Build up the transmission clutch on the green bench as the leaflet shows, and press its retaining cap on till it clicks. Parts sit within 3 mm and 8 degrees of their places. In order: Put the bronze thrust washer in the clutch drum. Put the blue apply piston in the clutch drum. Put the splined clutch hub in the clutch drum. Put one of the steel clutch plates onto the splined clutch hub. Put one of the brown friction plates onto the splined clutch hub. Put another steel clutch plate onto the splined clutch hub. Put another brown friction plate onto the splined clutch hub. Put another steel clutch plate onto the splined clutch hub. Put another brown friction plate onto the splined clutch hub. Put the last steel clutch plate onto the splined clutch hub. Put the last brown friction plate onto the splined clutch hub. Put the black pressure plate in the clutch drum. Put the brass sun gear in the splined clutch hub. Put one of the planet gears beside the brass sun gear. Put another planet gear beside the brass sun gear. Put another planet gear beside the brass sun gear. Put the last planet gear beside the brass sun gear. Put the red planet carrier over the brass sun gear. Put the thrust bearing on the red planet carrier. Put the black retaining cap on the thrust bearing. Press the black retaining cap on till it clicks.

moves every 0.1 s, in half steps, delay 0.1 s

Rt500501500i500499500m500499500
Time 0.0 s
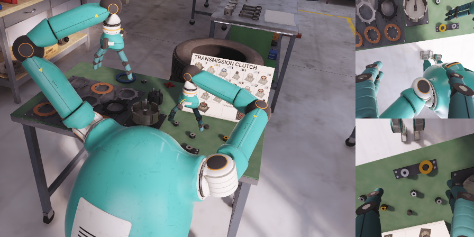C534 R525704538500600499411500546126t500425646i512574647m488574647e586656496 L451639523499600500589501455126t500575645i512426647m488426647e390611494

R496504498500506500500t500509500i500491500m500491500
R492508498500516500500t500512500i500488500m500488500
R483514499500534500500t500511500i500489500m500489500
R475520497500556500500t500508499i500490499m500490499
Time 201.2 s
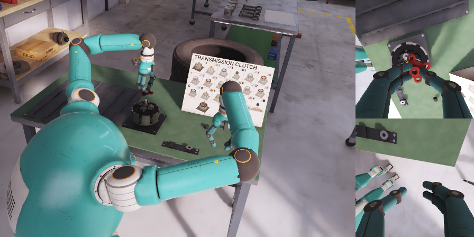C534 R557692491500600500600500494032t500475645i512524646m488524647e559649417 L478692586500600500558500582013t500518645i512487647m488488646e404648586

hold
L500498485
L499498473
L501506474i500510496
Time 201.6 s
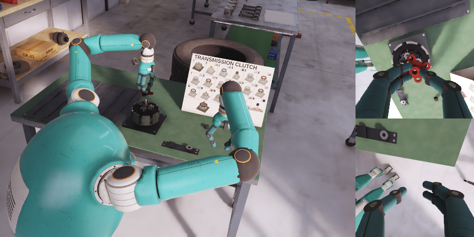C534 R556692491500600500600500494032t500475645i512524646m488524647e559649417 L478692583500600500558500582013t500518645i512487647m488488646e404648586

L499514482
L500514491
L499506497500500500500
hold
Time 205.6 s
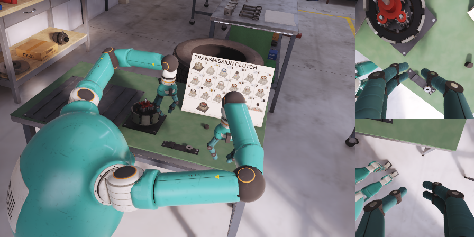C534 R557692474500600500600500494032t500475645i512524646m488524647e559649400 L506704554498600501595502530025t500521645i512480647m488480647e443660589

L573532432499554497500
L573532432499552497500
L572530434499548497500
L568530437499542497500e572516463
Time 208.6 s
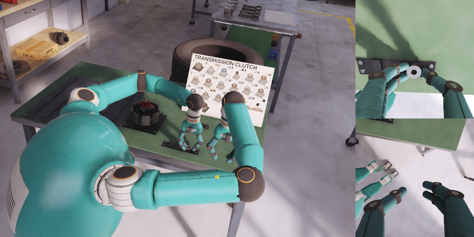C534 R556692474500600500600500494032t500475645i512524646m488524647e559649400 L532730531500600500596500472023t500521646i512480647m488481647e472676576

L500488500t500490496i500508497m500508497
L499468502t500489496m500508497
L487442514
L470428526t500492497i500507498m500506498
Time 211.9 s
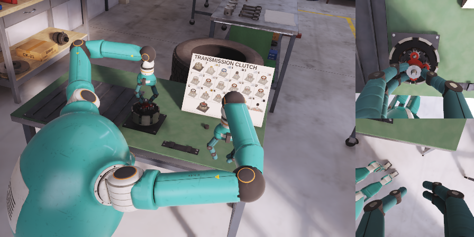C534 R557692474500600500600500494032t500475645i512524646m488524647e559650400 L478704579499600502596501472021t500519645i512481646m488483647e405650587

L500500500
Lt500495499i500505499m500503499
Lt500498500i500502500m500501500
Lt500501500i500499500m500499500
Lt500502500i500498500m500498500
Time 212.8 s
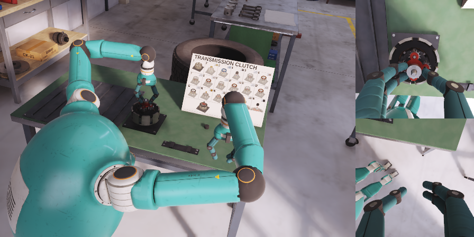C534 R557692474500600500600500494032t500475645i512524646m488524647e559650400 L478704579499600502596501472029t500523645i512477647m488479647e405650587

Li500499500
Lt500501500
Lt500501500
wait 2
L500484500
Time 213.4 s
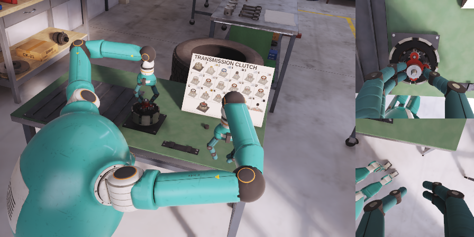C534 R557692474500600500600500494032t500475645i512524646m488524647e559650400 L478704579499600502596501472033t500525645i512475647m488476647e405650587

L503466499
L518452499
L536452499
L561478497
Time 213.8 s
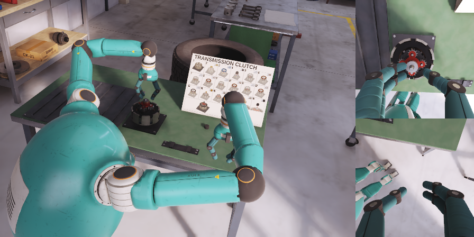C534 R556692474500600500600500494032t500475645i512524646m488524647e559649400 L482695579499600502596501472033t500525645i512475647m488476647e410651588

L579508496
L595528495e600532513
L601534496498500499500e599528504
L604534495
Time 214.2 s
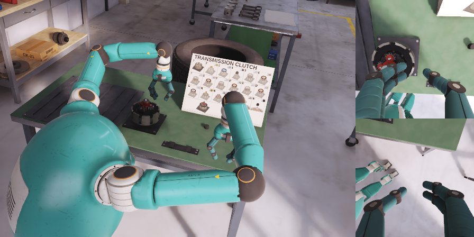C534 R557692474500600500600500494032t500475645i512524646m488524647e559649400 L501699578499600501596501472033t500525645i512475647m488476647e430658591

L604536495
L604534495
L604536495
L603536496
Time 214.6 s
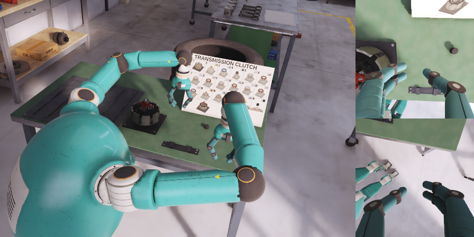C534 R557692474500600500600500494032t500475645i512524646m488524647e559649400 L521705577499600500596501472033t500525645i512475647m488476647e446663588

L603536496499500497500
L603534496
L599534495
L585536497
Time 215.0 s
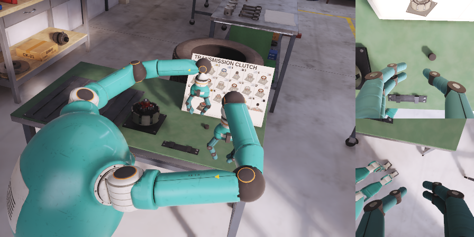C534 R557692474500600500600500494032t500475645i512524646m488524647e559649400 L543713576499600499596501472033t500525645i512475647m488476647e467667580

L564538499
L538534500
L517530501
L505518502
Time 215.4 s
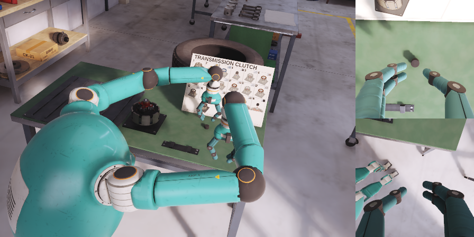C534 R557692474500600500600500494032t500475645i512524646m488524647e559649400 L555721575499600500596501472033t500525645i512475647m488476647e481670569

hold
L500500500
hold
L499502502t500502500i500498500m500498500
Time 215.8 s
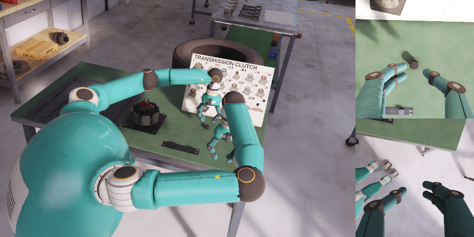C534 R557692474500600500600500494032t500475645i512524646m488524647e559649400 L555722575500600500596500472033t500525645i512475647m488476647e481671569

L500512500
L500524500
L501520498
L500510500
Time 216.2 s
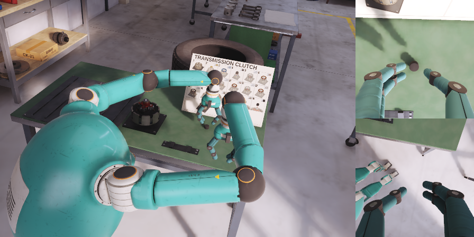C534 R557692474500600500600500494032t500475645i512524646m488524647e559649400 L555725575500600500596500472036t500527645i512474647m488474647e480672569

L500516500
L498530499
L500530500
L499520502
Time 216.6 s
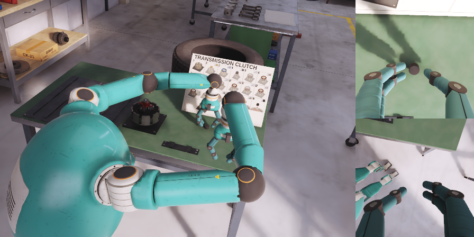C534 R557692474500600500600500494032t500475645i512524646m488524647e559649400 L555730575500600500596500472037t500527645i512474647m488474647e480675569

hold
L500504500
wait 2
L500500500t500495500i500505500m500505500
L500496500
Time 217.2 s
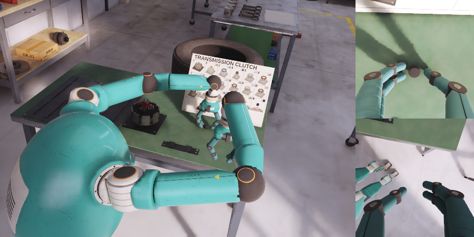C534 R556692474500600500600500494032t500475645i512524646m488524647e559649400 L555731575500600500596500472036t500527645i512474646m488474647e480675569

Lt500495500m500505500
Lt500495500i500505500m500505500
Lt500495500i500505500m500505500
Lt500495500m500505500
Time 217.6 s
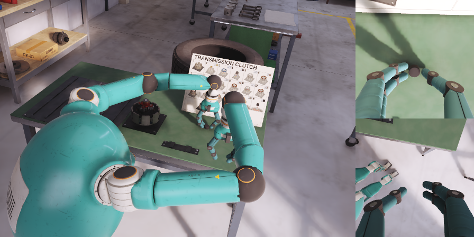C534 R557692474500600500600500494032t500475645i512524646m488524647e559649400 L555730575500600500596500472024t500521645i512480646m488480647e480675569

Lt500495500i500505500m500505500
Lt500495500i500505500m500505500
Lt500500499i500505500m500500499
L500498500t500496498i500502499m500503498
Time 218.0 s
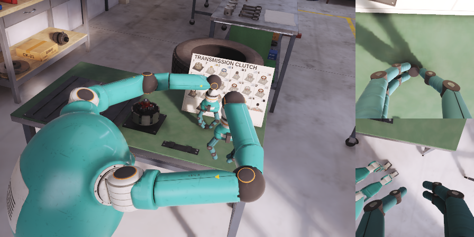C534 R557692474500600500600500494032t500475645i512524646m488524647e559649400 L555730575500600500596500472017t500518646i512484647m488484647e480675569

L500488500t500490496i500506497m500508497
L496474500t500484494i500509496m500511496
L480452500t500488496i500507497m500509498
L460436501
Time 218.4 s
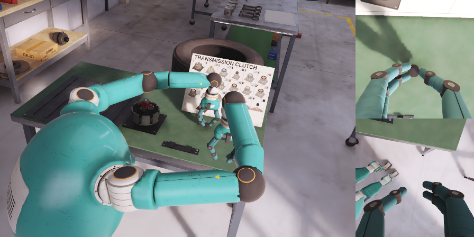C534 R557692474500600500600500494032t500475645i512524646m488524647e559649400 L553725575500600500596500472014t500516645i512484646m488484646e478672571

L435440503i500508497m500509497
L414454505t500489495m500510496
L403462506t500487494i500510496m500511495
L400462507t500485494i500511496m500512496
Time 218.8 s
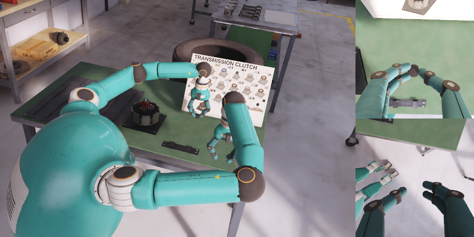C534 R557692474500600500600500494032t500475645i512524646m488524647e559649400 L536714576501600501596500472014t500516645i512484646m488484646e462668582

L398464506i500512496m500512496
L399464504
L399464504m500513495
L398464506
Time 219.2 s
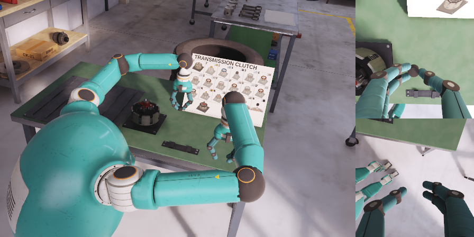C534 R557692474500600500600500494032t500475645i512524646m488524647e559649400 L515706578501600501596500472014t500515645i512484646m488484647e442663590

L398464506
L401462505
L401464505
L405464505
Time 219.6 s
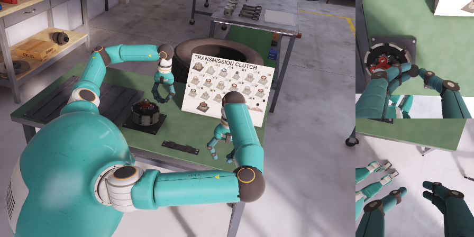C534 R557692474500600500600500494032t500475645i512524646m488524647e559649400 L493698579500600500596500472014t500515645i512484646m488484646e421656590

L419470505
L437480504
L459498503
L479512502500500500500
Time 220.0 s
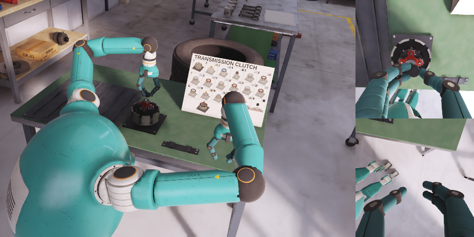C534 R556692474500600500600500494032t500475645i512524646m488524647e559649400 L480694580500600500596500472014t500515645i512484646m488484646e408651588

L493512501
hold
hold
L502508501501500503500
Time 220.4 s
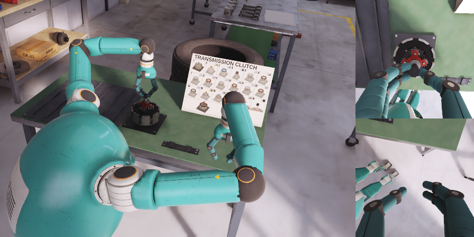C534 R557692474500600500600500494032t500475645i512524646m488524647e559649400 L478696580500600500596500472014t500515645i512484646m488484646e404649586

L503516499
L503520499501500503500
L500518500502500501500
L500514500
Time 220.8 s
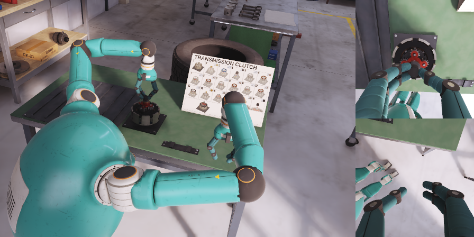C534 R557692474500600500600500494032t500475645i512524646m488524647e559649400 L478699580499600501596502472014t500515645i512484646m488484646e405650587

L500512500
L500512500
L500514500
L500512500
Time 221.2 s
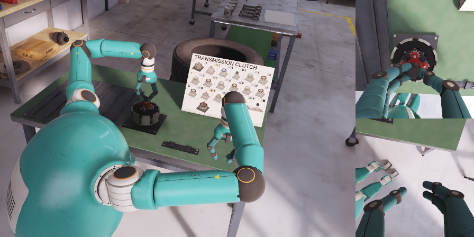C534 R556692474500600500600500494032t500475645i512524646m488524647e559649400 L478701580499600502596501472012t500515645i512486646m488486646e405651587

L500514500
Li500510496m500510497
L500514500
hold
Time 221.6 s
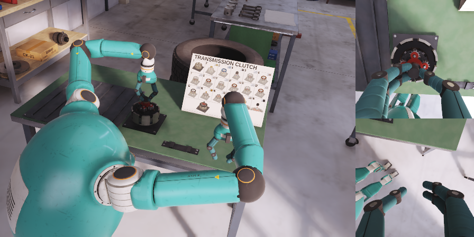C534 R556692473500600500600500494032t500475645i512524646m488524647e559649400 L478701580499600502596502472012t500515645i512486645m488486645e405651587

hold
L500508500
L500502500
L500496500
L500492500
hold
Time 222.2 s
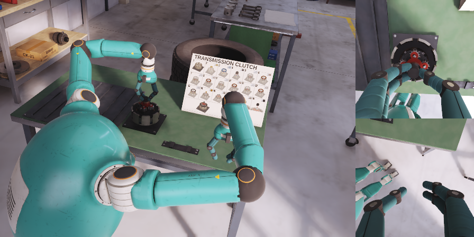C534 R557692474500600500600500494032t500475645i512524646m488524647e559649400 L478700580499600501596502472012t500515645i512486645m488485646e405651587

hold
hold
L500492500
L500486500
L500492500
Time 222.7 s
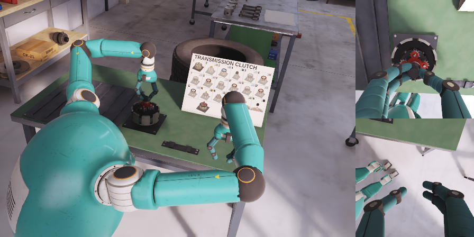C534 R557692474500600500600500494032t500475645i512524646m488524647e559649400 L478699580499600501596502472012t500515645i512486645m488485646e405650587

L500504500
L500510500
L500512500
hold
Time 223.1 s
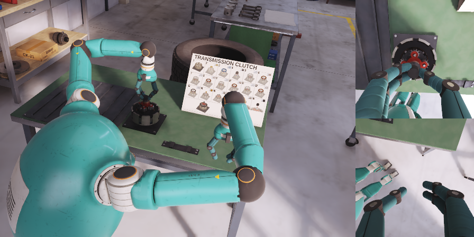C534 R557692474500600500600500494032t500475645i512524646m488524647e559649400 L478699580499600501596501472012t500515645i512486645m488485646e405651587

hold
hold
Lt500493497i500505498m500506498
Lt500499500i500501500m500501500
Lt500502500i500499500m500498500
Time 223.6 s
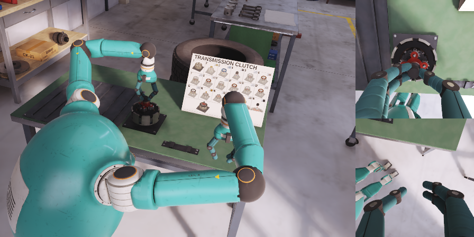C534 R557692474500600500600500494032t500475645i512524646m488524647e559649400 L478700580499600501596501472013t500516645i512485646m488485646e405651587

Lt500503500i500497500m500497500
Lt500503500i500496500m500496500
Lt500506500i500493500m500494500
hold
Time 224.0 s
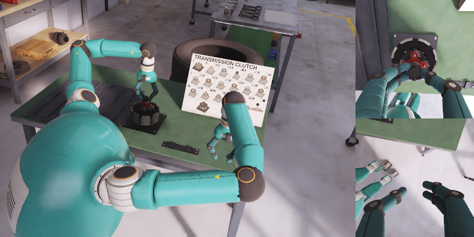C534 R557692474500600500600500494032t500475645i512524646m488524647e559649400 L478700580499600501596501472021t500520645i512481646m488481646e405651587

Lm500496500
Lt500502500i500498501
hold
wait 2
L500488500
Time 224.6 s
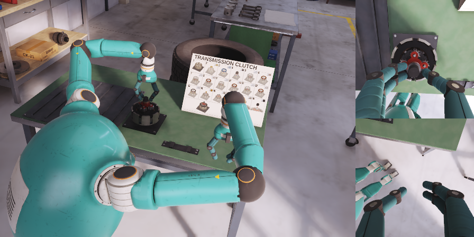C534 R557692474500600500600500494032t500475645i512524646m488524647e559649400 L478700580499600501596501472030t500524645i512477647m488477646e405651587

L497478501
L493476501
L487480505
L477488507
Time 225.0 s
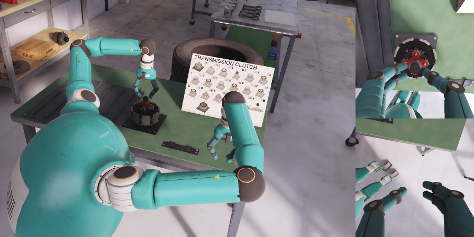C534 R557692474500600500600500494032t500475645i512524646m488524647e559649400 L477696580499600501596502472030t500524645i512477647m488477646e404649586

L470498508
L475506506
L488510503
L497512501
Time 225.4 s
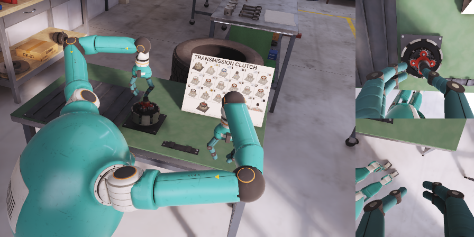C534 R556692474500600500600500494032t500475645i512524646m488524647e559649400 L472696581499600501596501472030t500524645i512477647m488477646e398647584

L500512500
L500512500
L499514502
L499514502t500502501
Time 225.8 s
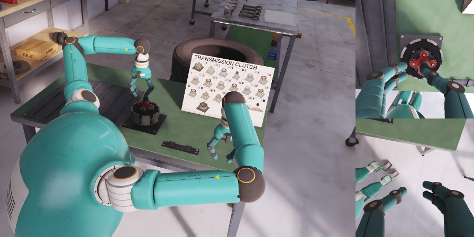C534 R557692473500600500600500494032t500475645i512524646m488524647e559649400 L472697581500600501596500472029t500523645i512477647m488477646e398646583

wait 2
L497504501t500503502
L498496499
L507490499t500503502
L518488495t500502501
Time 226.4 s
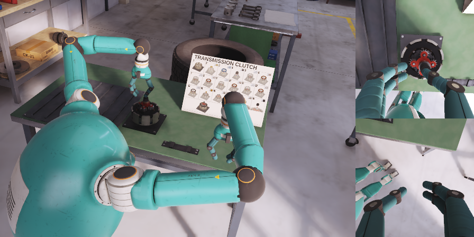C534 R557692474500600500600500494032t500475645i512524646m488524647e559650400 L472697581499600501596501472030t500524646i512477647m488477646e398646583

L526494492t500499499
L530502492
L522510495
L510518498
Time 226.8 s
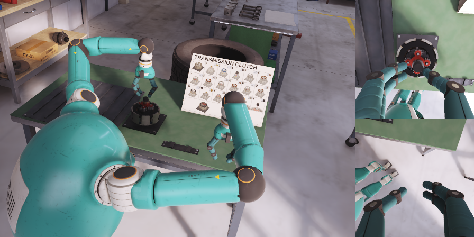C534 R557692474500600500600500494032t500475645i512524646m488524647e559649400 L478696580499600501596502472030t500524646i512477647m488477646e405650587

L503522499
L500520500
L500512500
hold
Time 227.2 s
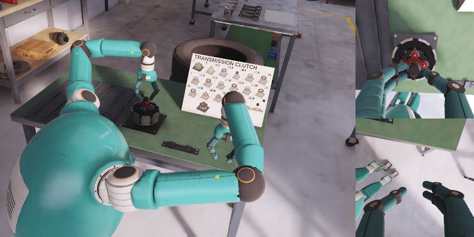C534 R557692474500600500600500494032t500475645i512524646m488524647e559649400 L478700580499600501596502472030t500524645i512477647m488477646e405651587

hold
Lt500496500i500505500m500504500
Lt500495500m500505500
Li500506500
Lt500495500i500506500m500505500
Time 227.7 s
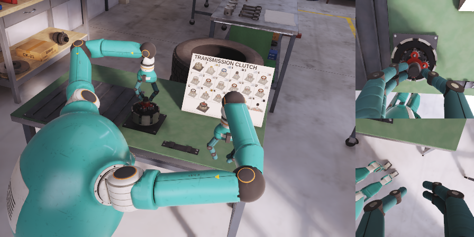C534 R557692474500600500600500494032t500475645i512524646m488524647e559649400 L478700580499600501596501472023t500521645i512480647m488480647e405651587

Lt500495500i500506500m500505500
Lt500495500i500506500m500505500
Lt500501500i500501499m500502500
Lt500494497i500506497m500504498
